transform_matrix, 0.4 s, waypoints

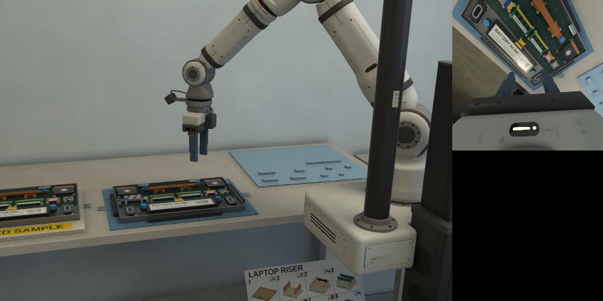R 387 417 979, 0 0 -100, 80 -60 0, 55. Base. Camera -994 756 1430, 91 -28 -30, -28 -96 1
matrix: 0.601 0.799 0.002 0.387 0.799 -0.601 0.003 0.417 0.003 0.000 -1.000 0.979; gripper: 0.055
base: 0.000 0.000 0.000

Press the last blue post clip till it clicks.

matrix: 0.931 0.365 0.000 0.401 0.365 -0.931 0.002 0.460 0.001 -0.002 -1.000 1.046; gripper: 0.109
